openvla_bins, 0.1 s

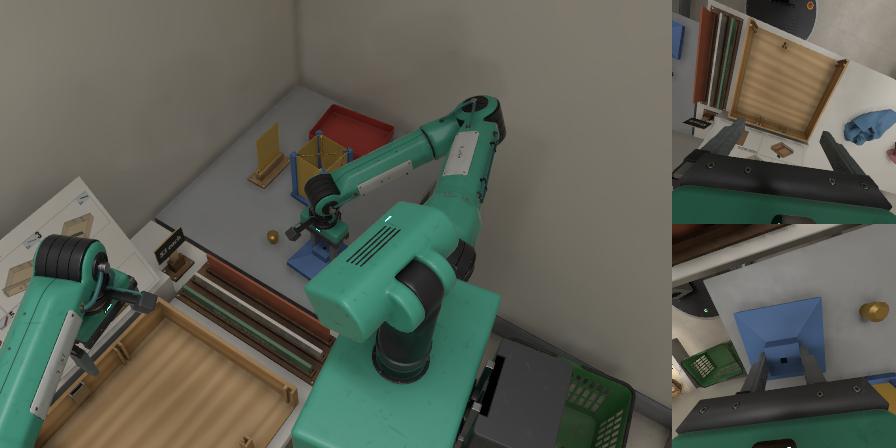R -28 62 1533, -1 60 80, -78 -51 38, 43. L -352 179 997, 0 61 79, -41 72 -56, 110. Base. Camera 1316, 1 -61 -79

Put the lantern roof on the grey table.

128 129 129 128 128 128 77 128 128 128 128 128 128 255 128 128 128
